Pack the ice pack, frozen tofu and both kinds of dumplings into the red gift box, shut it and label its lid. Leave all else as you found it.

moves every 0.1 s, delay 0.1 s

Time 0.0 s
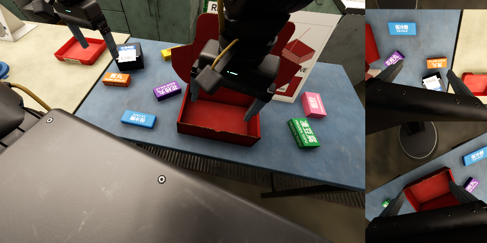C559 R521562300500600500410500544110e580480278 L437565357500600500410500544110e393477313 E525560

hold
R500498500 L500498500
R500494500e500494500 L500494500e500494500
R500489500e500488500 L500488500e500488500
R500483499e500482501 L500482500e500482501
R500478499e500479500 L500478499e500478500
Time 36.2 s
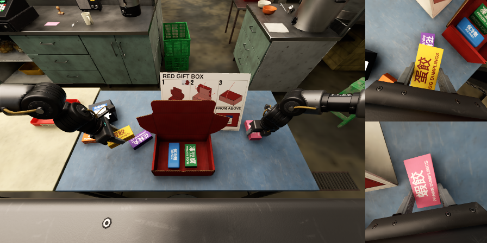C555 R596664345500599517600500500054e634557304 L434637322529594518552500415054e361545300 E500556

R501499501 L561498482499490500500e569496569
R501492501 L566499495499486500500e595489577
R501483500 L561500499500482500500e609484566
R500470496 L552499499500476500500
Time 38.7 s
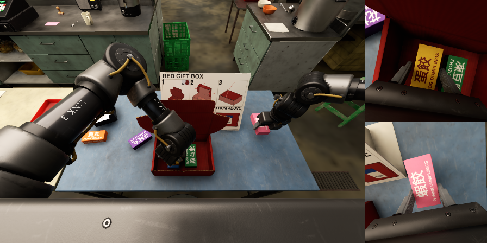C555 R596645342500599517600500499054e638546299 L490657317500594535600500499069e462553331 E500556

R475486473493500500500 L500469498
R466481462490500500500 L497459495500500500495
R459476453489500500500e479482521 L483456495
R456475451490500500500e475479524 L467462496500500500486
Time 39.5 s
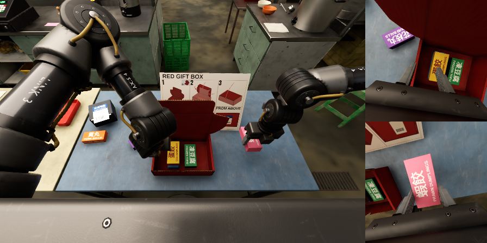C555 R567630312500600501600500499054e618535317 L470636317501594534600500498050e440534335 E500556

R436500482e419496542 L470491512502525500500
R436507493 L476490512502530499496
R437510499501500500500 L479489512503532499500
R438510501505500500500e422507518 L479488513503533499500
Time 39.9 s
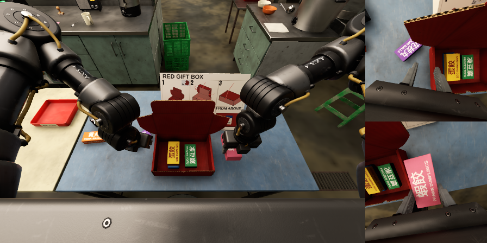C555 R542631306500600501600500499054e587536331 L459632321514593534593500463041e402538329 E500556

R440511503509500501500e416504509 L480487513503533498496
R439515504512500501500e410502502 L479485514502535498500
R446523505512500501500e418505496 L478485514502536497495
R462534507e445519495 L478484514502537497500
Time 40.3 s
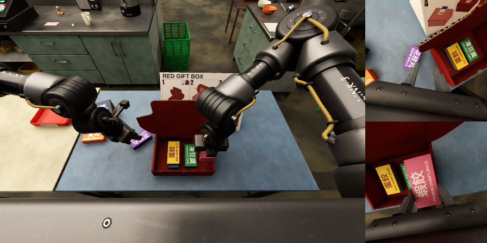C555 R518636308500599513600500499054e553538333 L450626327529592527567500426032e369542310 E500556

R480541507503500500500 L480486513502535497500
R494537507 L486488511502528498500
R501529505 L492492507501519498500
R503521502 L496496503
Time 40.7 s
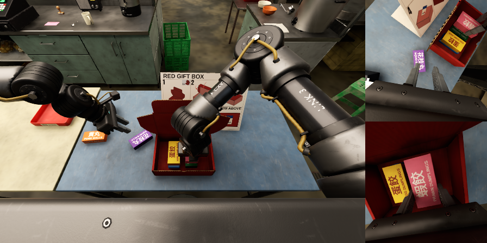C555 R510652311501599517600500499054e547550332 L442621332542590512528500404032e359542298 E500556

R501515499500500500515 L498499500500503500497
hold
hold
hold
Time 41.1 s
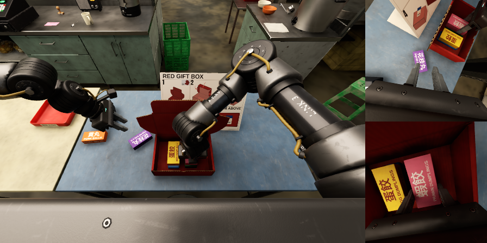C555 R510656311501599517600499499069e547553333 L442621332543590511525500403029e359542299 E500556

hold
hold
hold
R500493500
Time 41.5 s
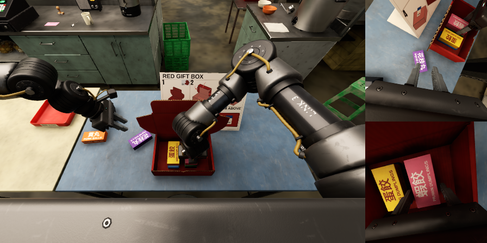C555 R510656311501599517600500499069e547553332 L442621332542590511525500403029e359542298 E500556

R500483500
R501469498
R502459496501499501497
R509459496501495500500
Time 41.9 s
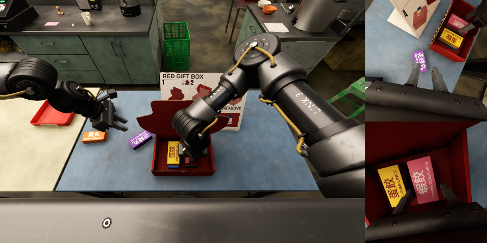C555 R510648310500599517600500499069e547544333 L442621332542590511525500403029e359542298 E500556

R517465498502489500500e514465500
R525475501503479500496e528475502
R530484504504470501490e542487503
R535488506505465501500
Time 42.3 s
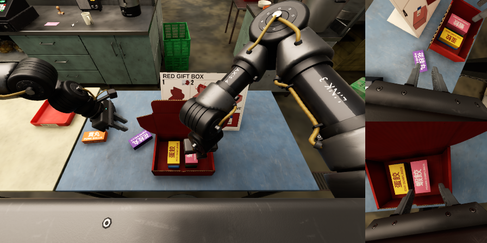C555 R518635310496598520598500520057e558533333 L442621332543590511525500403029e359542299 E500556

R538489507505464502495
R538490506504465503500
R537491505503466503494e591494481
R536490507504465504500e594489468
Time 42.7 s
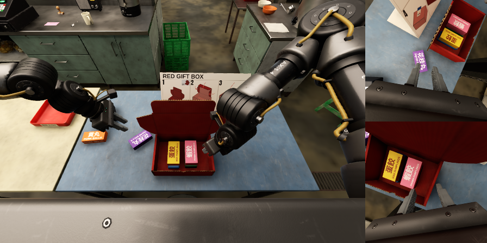C555 R534630312481596520573500568045e591534329 L442621332542590511525500403029e359542298 E500556

R533488510504464505494e599497455
R533488515503468505500e595509447
R534487521503475506493e576508446
R533487530503483506500
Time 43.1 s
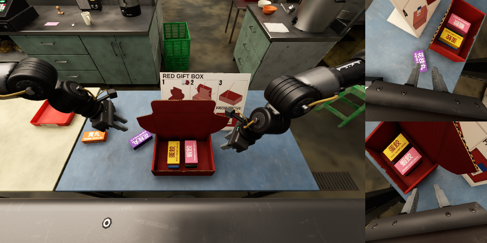C555 R546626317468594514542500591033e626534310 L442621332542590511525500403029e359542299 E500556

R530487537503488507500
R523489534502493505500
R515493524501496504500
R507496512
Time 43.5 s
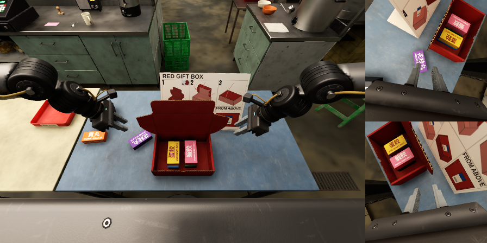C555 R557621330458590512527500596032e638535298 L442621332542590511525500403029e359542299 E500556

R503499505500499501497
hold
hold
hold
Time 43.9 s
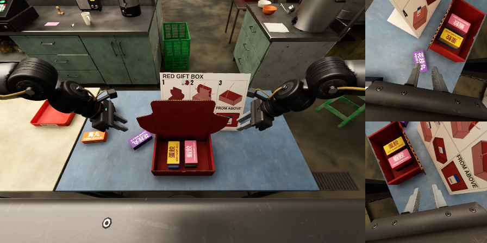C555 R558621332457590511526500597029e639536297 L442621332542590511525500403029e359542299 E500556

hold
hold
B498500500
B490500500
B477500500
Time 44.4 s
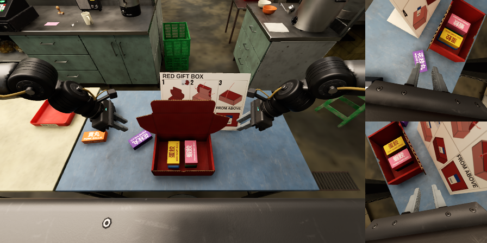C556 R558621331457590511526501596029e639536296 L442621332542590511525500403029e359542297 E500556

R500498497 B464500500
B453500500
B444500500
B439500500
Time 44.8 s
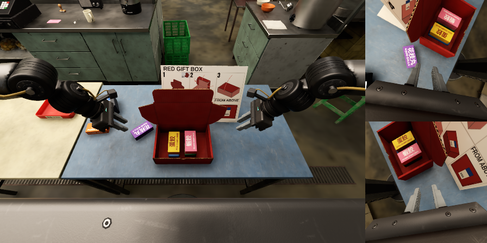C555 R558621331457590511526500597029e639536297 L442621332542590511525500403029e359542299 E500556

B436500500
B438500500
B441500500
B448500500
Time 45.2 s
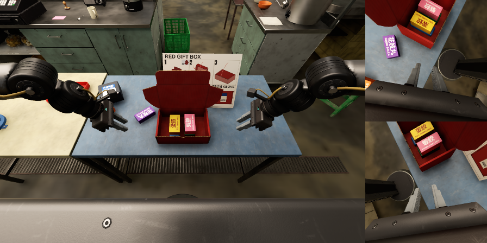C555 R558621332457590511526500596029e639536298 L442621332542590511525500403029e359542299 E500556

B458500500
L500501503 B469500500
B483500500
hold
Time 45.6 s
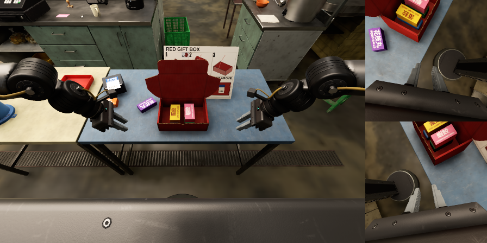C555 R558621332457590512526500596029e639536299 L442621333542590512525501403029e359542300 E500556

hold
hold
hold
hold
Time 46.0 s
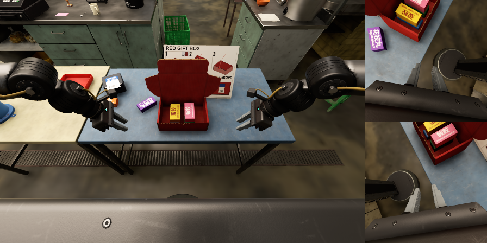C555 R558621331457590511526500596029e639536297 L442621332542590511525500403029e359542298 E500556

R499498505500499500500 L501499505500501500500
R498499515500498500500 L502499515500502500500
R497499531500497500500 L503499531500503500500
R496498544500495501500 L504497544500505499500
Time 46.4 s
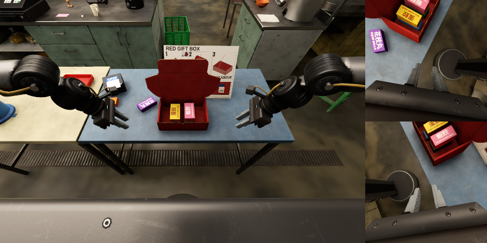C555 R558621337457590510524500597029e637535300 L443621338543590510523500403029e361542302 E500556

R494496553500494501500 L505496554500506499500
R493495558501493501500e469495529 L506496558500507499500
R493495560501493501500e465494530 L506496560501507499500
R494495561501493501500 L506495560501507499500
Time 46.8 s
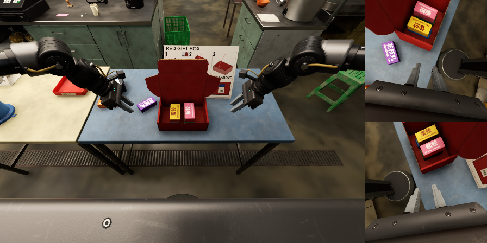C555 R555619360455589506515500599029e625534311 L445619360545589506514500401029e373540313 E500556

R494495560501493501500 L506495560501507499500e543492532
R494495559501493500500 L506495560501507499500
R494496556501494500500 L506495557501506500500
R495497550501495500500 L505497550501505500500
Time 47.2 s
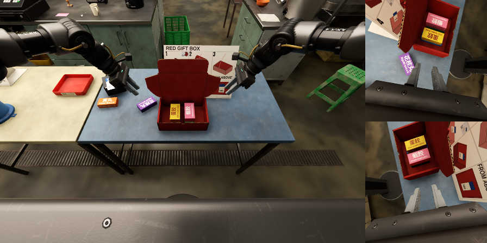C555 R553617383454589502505500600029e606533324 L448617384547588501504500400029e392538325 E500556

R496498537501496500500 L504497537501504500500
R497498524501497500500 L502498524
R499498511 L501499510
L500499503
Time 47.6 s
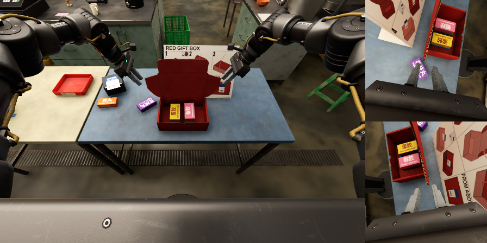C555 R552616394453588500500500600029e592535329 L449616395547588500500500400029e407538331 E500556

L499500500500500500500
hold
L500501500
hold
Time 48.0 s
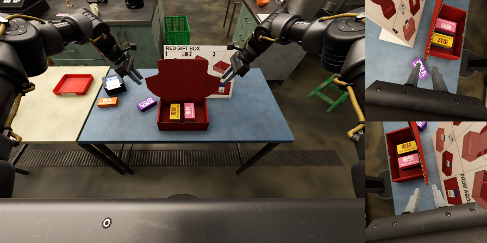C555 R552616394453588501500499600029e592535329 L449616395547588500500500400029e408538332 E500556

R499504500 L502503500
R496511501 L506510501
R492521502 L512520502
R488528502 L516528503
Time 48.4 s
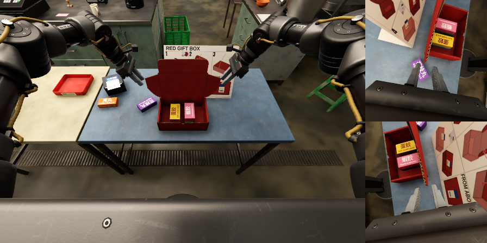C555 R550620395453588501500499600029e591539331 L451620396547588500500500400029e410541333 E500556

R486529502 L516530503
R487525501 L513525501
R491516500500501500471 L509516500501501500471
hold
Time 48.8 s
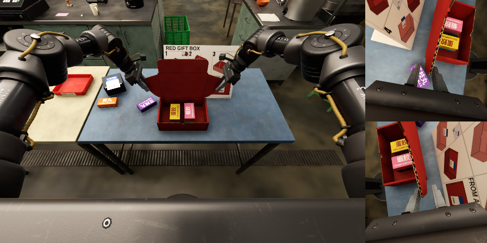C555 R545630395453588500501500600029e586546332 L457630396547588500499500400020e415548333 E500556

L501501499
hold
hold
R500500500
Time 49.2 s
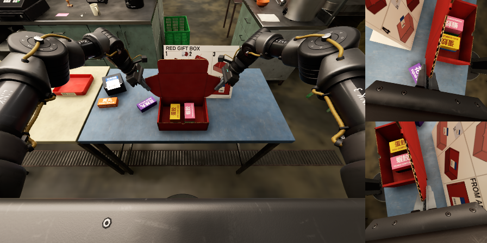C555 R545630395453588501501500600002e586546332 L457630396547588500499501400002e415548334 E500556

hold
hold
R500500498500504500500 L501500498499496500500
R499500494500511500500 L501500494499489500500
R498501490500518500500 L502501490500481500500
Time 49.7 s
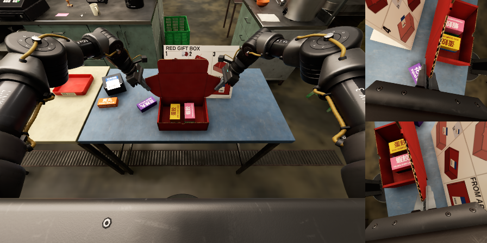C555 R545630395454589504508500600002e590545331 L457630395547588503506500400002e411548333 E500556

R497501487500524500500 L503501487500476500500
R496500486500527501500 L505500486499473499500
R494500487500529501500 L506500487499471499500
R493500488500529502500 L508500487500471498500
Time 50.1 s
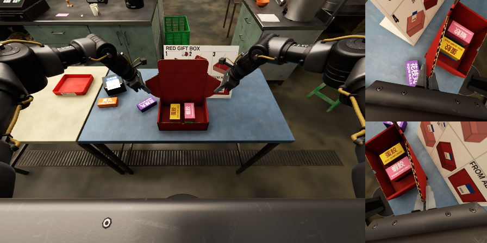C555 R544630389460589523547499588002e604546325 L458630390541589522546501411002e395551327 E500556

R491500487500529502500 L509500487500470498500
R490500488500529502500 L510500488500471498500
R489500489500529501500 L511500489500471499500
R488500490501529501500 L512500490501471499500
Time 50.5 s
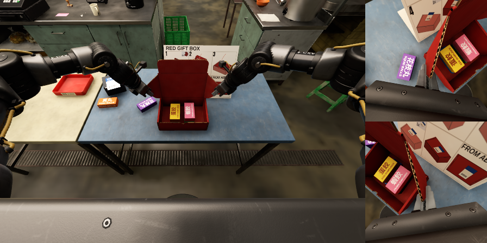C555 R541630385470588536575499566002e608549324 L462630385531588536574501433002e392554325 E500556

R487501490502528502500 L513501491502472498500
R487502490504528502500 L513502491504472498500
R486503490506528502500 L514503491505471498500
R486505491508527502500e471506512 L514505491508472497500
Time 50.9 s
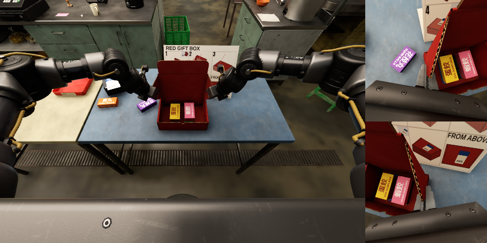C555 R535631381488585552597498526002e601552327 L467631381513585552596502472002e399557328 E500556

R487508491511525503500 L513507491511474497500
R489511491516521504500 L511510491516479497500
R492514489521515504500 L508514490521485497500
R495517489525508503500 L505517490525492497500e514528496
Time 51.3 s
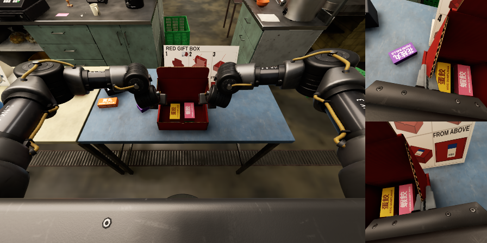C555 R532635378500572569600500501002e590559330 L471635378501572569600501497002e410565330 E500556

R496520489527503502500e485528499 L504519489527496498500e511519499
R498520490526501501500e478513502 L502519490526499500500e521502505
R500517492522500500500 L500516493522500501500
R501513495516499499500 L499512496516501501500
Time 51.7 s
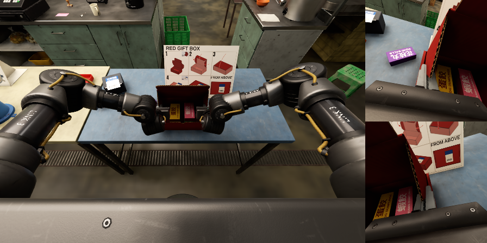C555 R531642374502541591600502497002e582566330 L472643374500541591600498501002e418569331 E500556

R501507498508499499500 L500506499508501501500
L500501500
hold
hold
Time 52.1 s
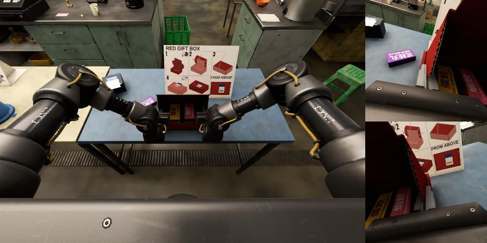C555 R531643374502537593600501498002e577566331 L471644374500537593600499500002e423567333 E500556

R500500500
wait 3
R500500500500500500518
hold
hold
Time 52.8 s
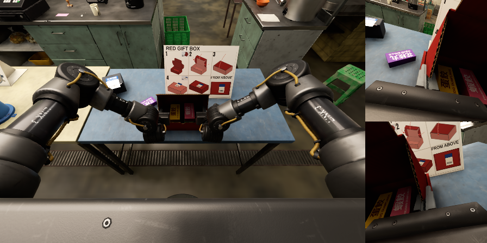C555 R531643374502538593600501498009e577566331 L471644374500538593600499500002e423567333 E500556

hold
hold
R500499493499500500500
R500499484497500500500
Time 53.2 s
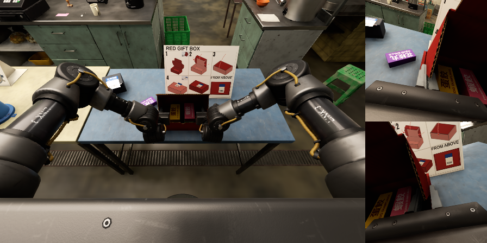C555 R531643373501538593600501498020e578566331 L472644374500538593600499500002e423567332 E500556

R500498473495500500500
R500496465494500500500
R501494464494500500500
R501494469494500500500
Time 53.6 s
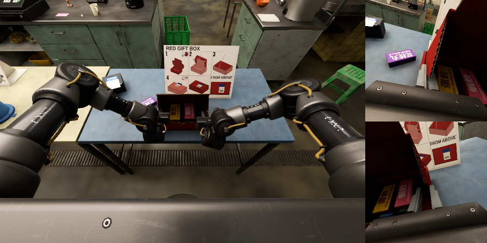C555 R531642359502546589600501498020e593581323 L471644374500538593600499500002e423567333 E500556

R504492480493495499500
R507489489491488497505
R511484494486480495500
R515479493482473493508e550473485
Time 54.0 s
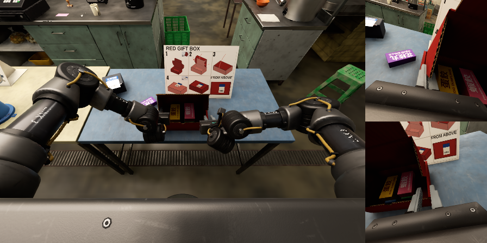C555 R533638355491557582599498512022e607583316 L472644374500538593600499500002e423567333 E500556

R517476491479469492500e548459488
R516472490478468492506e539447493
R513469490478471492500
R512465492480475491508
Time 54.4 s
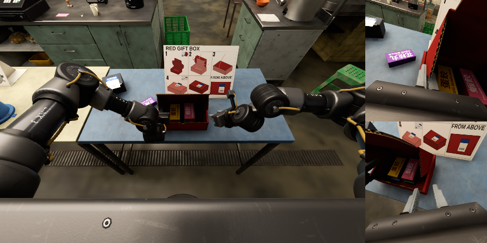C555 R539627351470579554585497552034e622565312 L471643374500538593600499500002e423567333 E500556

R509454494481479488500
R505443496483483486513e481422518
R494439502484483484500e464406521
R482442510485480484519e446404519
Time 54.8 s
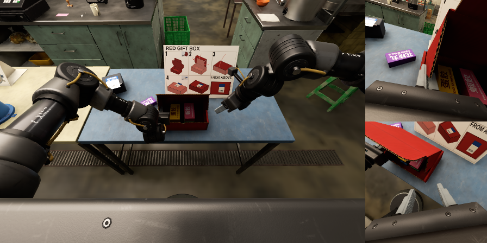C555 R540605350476594523566499575062e617537318 L471644374500538593600499500002e423567333 E500556

R466457520489476487500e436430519
R452475529495473493522e434461519
R444492534498472497500
R443500537500472499519
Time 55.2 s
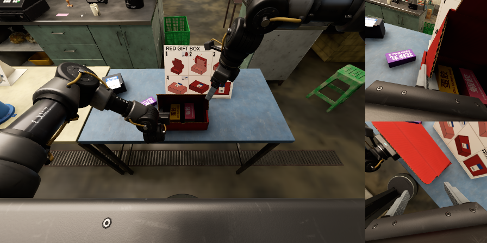C555 R524595360480598508538500592091e592518326 L472644374500538593600499500002e423567333 E500556

R444503536500473500500
R445504534501474500505
R458512525501481499500
R475523514501489499500
